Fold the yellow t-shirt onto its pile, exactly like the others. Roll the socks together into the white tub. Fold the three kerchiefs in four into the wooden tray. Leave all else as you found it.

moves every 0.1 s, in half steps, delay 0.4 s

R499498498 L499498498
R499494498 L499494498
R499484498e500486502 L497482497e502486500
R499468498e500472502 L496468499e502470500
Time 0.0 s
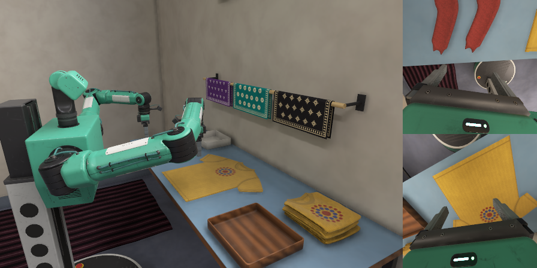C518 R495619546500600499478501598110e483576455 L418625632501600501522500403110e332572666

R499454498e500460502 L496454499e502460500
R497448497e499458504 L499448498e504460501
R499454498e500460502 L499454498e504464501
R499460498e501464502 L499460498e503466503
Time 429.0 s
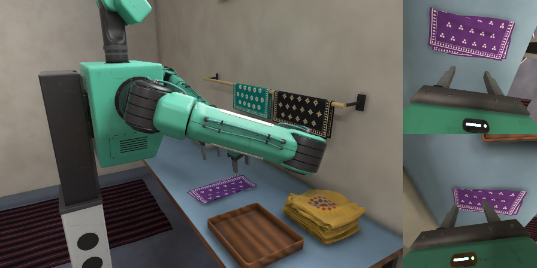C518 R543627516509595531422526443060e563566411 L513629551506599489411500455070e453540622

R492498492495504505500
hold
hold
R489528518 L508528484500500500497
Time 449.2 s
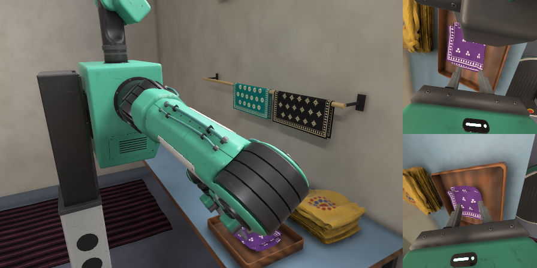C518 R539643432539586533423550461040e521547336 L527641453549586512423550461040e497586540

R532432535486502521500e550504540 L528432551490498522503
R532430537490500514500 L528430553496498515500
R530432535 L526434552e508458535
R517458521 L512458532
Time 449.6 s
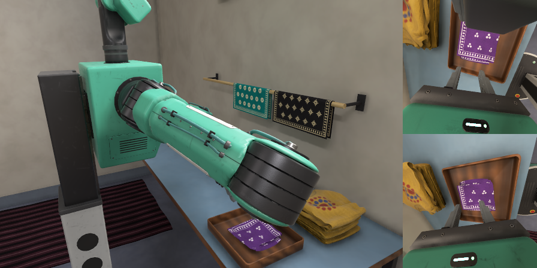C518 R548628439522595522415530456045e526547339 L535627464531595505415530457043e498581552

R504482507 L503482513
hold
hold
hold
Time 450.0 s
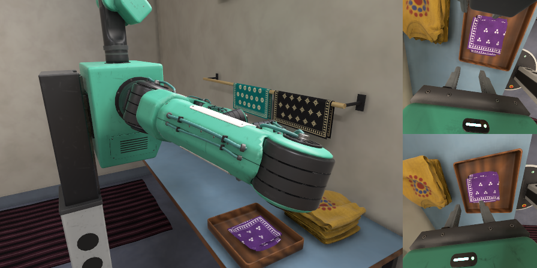C518 R555615447514598517413520455045e535547347 L541613475522598502413521456046e499573561

hold
R498500501
R496500501
hold
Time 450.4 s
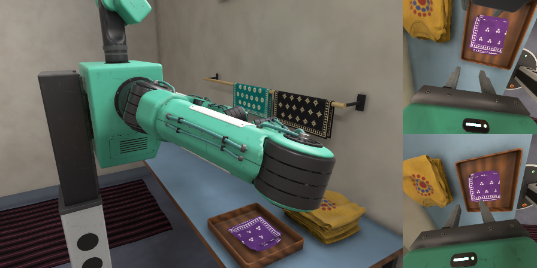C518 R556614447514598517413521455045e536547347 L541612475522598502413521456046e499572562

R498498501
hold
hold
R512468518498500500500 L508468527500500502500
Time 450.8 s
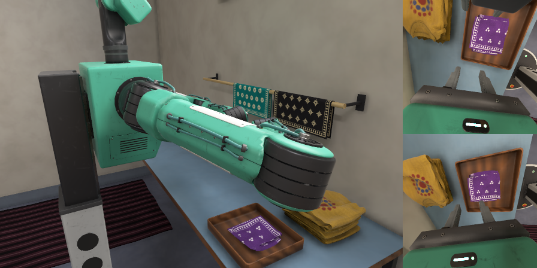C518 R556614447514598517413520455045e536547347 L541613475522598502413521456046e499572562

R526436534496502499503 L518436552501498502500
R534420544 L524420566501498502500
R534420544496500499500 L522422568501500502503
R533418541 L522420568501500502500e499434545
R531420539496500501500 L520418567e498416547
R533420539 L522416568502498500500e495420542
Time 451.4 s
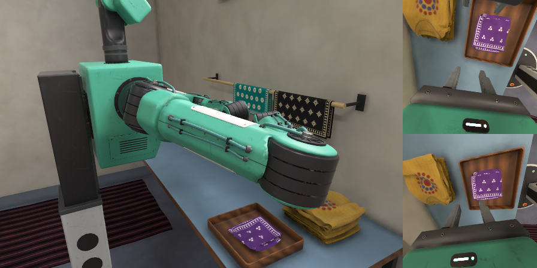C518 R559608450515598516413520456048e539547351 L543606480521598503413520455046e499569565

R533420541496500499500 L522420568501498502500e492416539
R533420541e538472555 L522420568e486422540
R533420539498502500503 L522420566501500502500
R536422538498502500500 L523422564503500503500
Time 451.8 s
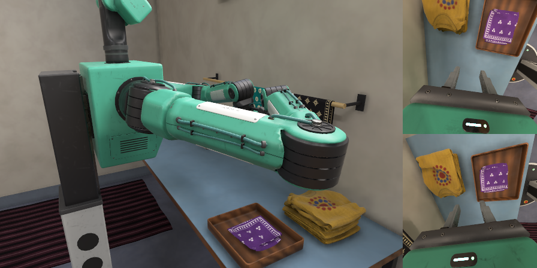C518 R567592459515598513413519455048e548545360 L548590494519598504412519456049e499555575

R534424538496500499500 L523424562503498503503e484426523
R536422536 L524420560e482426522
R534418536 L524418560e483438516
R535416534 L522418557e483432510
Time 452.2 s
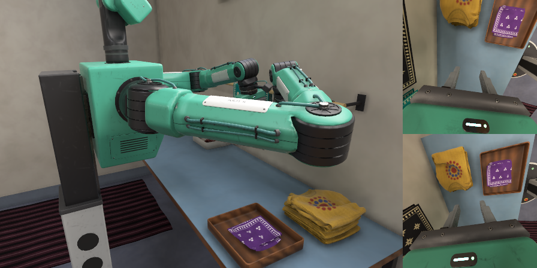C518 R573577466515598511412518455049e555539371 L553575507518598505412518455049e496540583

R535414534499500498503e517452554 L524414558502500499500e482428506
R535420532e512442551 L527418556e488446499
R535426532e507434547 L528426553502500500503e494462492
R537442532e505448547 L531442549
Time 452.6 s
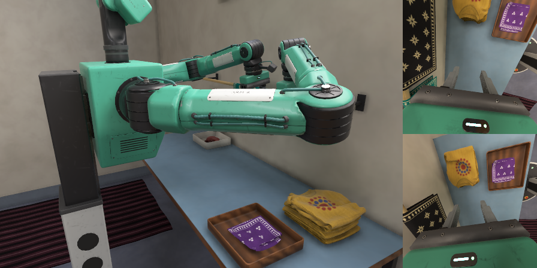C518 R582559475515598509412517455051e561533383 L559557521516599506412517455052e492526588

R539456533 L532456543
R543472534498500500500 L537472540
R545480532 L542482538
R545488532 L546488537
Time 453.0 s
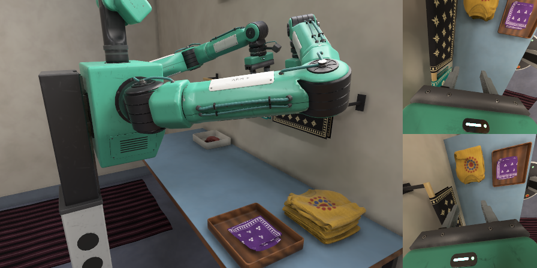C518 R590544481515598509412517455054e563521393 L564542531516598507412517455052e489514588

R548490531 L547490533
R550492531 L550492529
R546494528 L549494527
R528496520 L530496518
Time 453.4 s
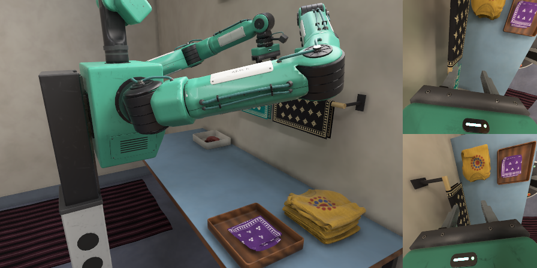C518 R600536488515599508412517455054e564516403 L573534541515599507412517455055e490511585

R508498508
L496496501501500496500
hold
hold
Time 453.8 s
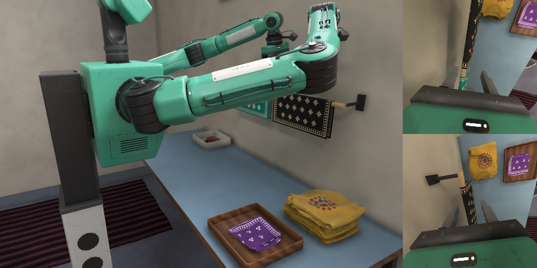C518 R611535495515599507412517455054e565515413 L584533547514599507412516455055e495510578

hold
hold
L496500499
L496500499
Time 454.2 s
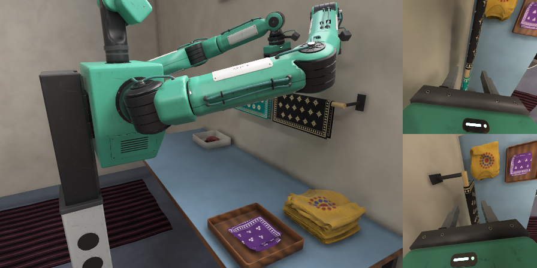C518 R613534496515599508412517455054e565515414 L586532548516598508412518455055e495510577

L496498499
hold
hold
hold
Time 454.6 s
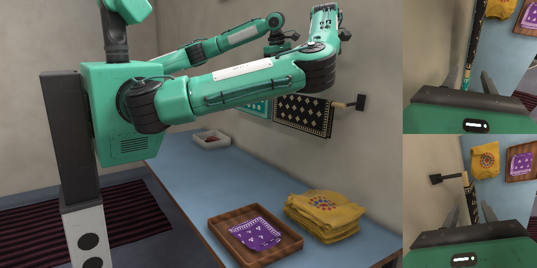C518 R613535496515599508412517455054e565515414 L586533548516598508412518455055e495510577

R503512503500500502497 L499514504500500502497
R507528504e503508511 L503530505499500504500e511512490
R511538505499500504500 L507538506499500504497
R509538504497500503497 L507538506497500503500
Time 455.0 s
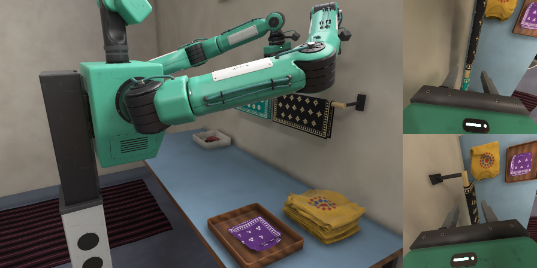C518 R613535496515599508412517455054e565515414 L586533548516598508412518455055e495510577

R507538506497500503500 L505540505497500503497
R505538505499500504497 L503540505497500503500
R503540505 L501540504
R503542503500500500497 L501540504500500502497
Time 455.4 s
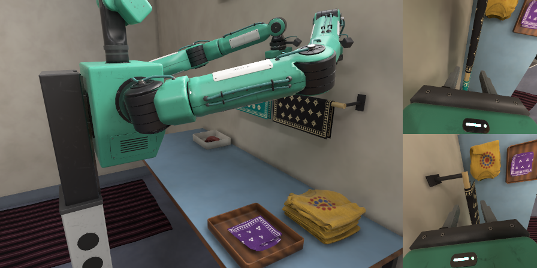C518 R615541496513599507412515455048e566516415 L588539548513599507412515455049e496512577

R503542503 L501542504
R501542502 L501544504500500500497
R500544502 L499544504
R499540504e502516507 L499542504e504520501
